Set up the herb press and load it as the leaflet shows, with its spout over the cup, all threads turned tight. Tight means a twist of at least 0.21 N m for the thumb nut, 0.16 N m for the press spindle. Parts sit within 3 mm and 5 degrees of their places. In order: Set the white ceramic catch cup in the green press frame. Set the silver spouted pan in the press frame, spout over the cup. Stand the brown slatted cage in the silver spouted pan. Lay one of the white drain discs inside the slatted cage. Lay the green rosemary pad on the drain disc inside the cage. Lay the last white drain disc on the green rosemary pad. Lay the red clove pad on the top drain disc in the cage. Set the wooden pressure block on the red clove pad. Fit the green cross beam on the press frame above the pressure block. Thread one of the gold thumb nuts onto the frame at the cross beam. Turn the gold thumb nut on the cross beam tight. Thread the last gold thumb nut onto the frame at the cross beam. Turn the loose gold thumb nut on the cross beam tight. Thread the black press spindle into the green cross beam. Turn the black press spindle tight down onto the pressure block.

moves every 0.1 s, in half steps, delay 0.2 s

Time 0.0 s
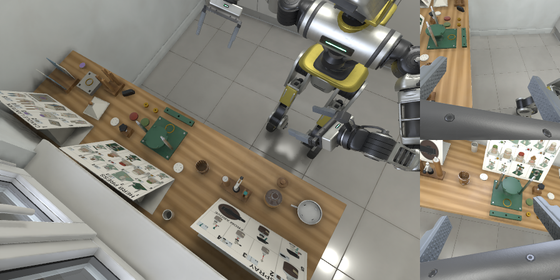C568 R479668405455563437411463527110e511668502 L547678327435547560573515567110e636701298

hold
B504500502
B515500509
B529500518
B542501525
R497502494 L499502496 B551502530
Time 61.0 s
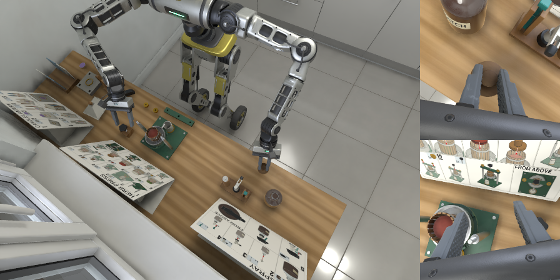C568 R361731359487582444403500523062e338675453 L514759313486582444403500525020e558678394

R400480521500526500500e481484537 L409476552501516502500
R400482521500524500500e484488532 L408478551501516502500
R405488520501524502500 L408480551500516500500
R413490519501522502500 L408478551500518500500
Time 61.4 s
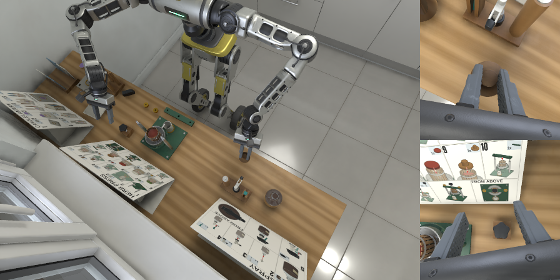C568 R342727363478582447408501539062e334672461 L497755323480582446406500535020e558678393

R434494515500516500500 L407478549500518500500e484530482
R456496511500512500500 L407480549500516500500
R478500504 L405480547500516500500
L405482547500516500500
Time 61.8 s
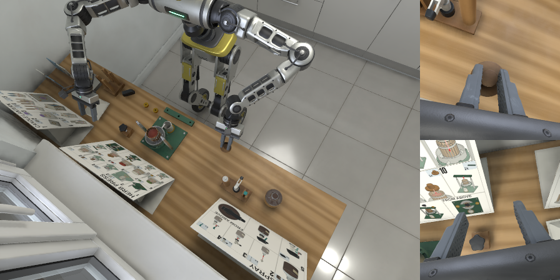C568 R326725367471582451414500551062e333672465 L473749335472582450412500548020e555686390

L404480546500516500500
L403480544501516502500
L404482543501516502500
L403482541500516500500e422548464
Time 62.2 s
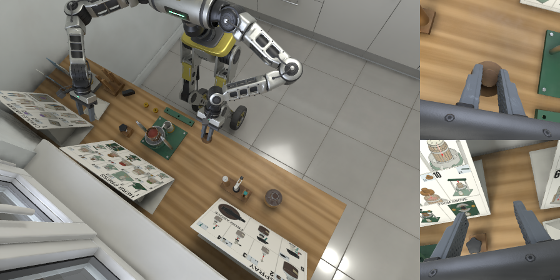C568 R326725367471582451414500551062e333672465 L455746344467582453418500557020e544699383

L401482538500516500500
L401484535500516500500
L400486534500516500500
L398488528500516500500
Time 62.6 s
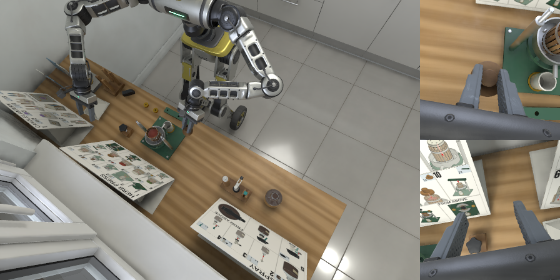C568 R326725367471582451414500551062e333672465 L433742353462582458426500567020e525709376

L395488520498516501500
L396490512500516503500
L402496497501516502500
L411502483500514500500
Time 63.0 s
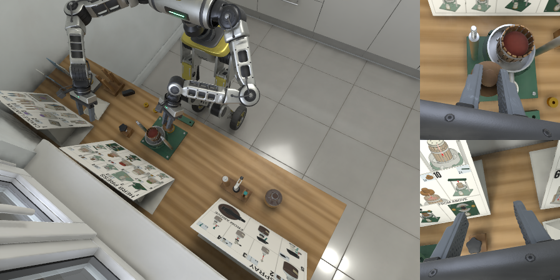C568 R326725367471582451414500551062e333672465 L407739358456582463436500577020e503713372

L437504473500510500500
L463504475500506503500
L485504484500504503500
hold
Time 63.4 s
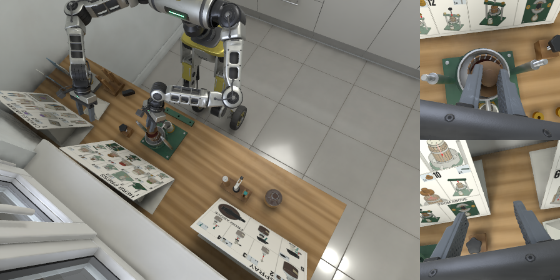C568 R326725367471582451414500551062e333672465 L395740353454582466441500581020e491712371

hold
L502500499
L502502499
L502514499
L503526498
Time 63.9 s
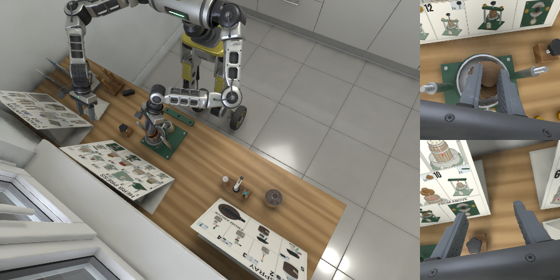C568 R326725367471582451414500551062e333672465 L395740353453582467442500581020e491712371

L504528499
L503524500
L500514500
hold
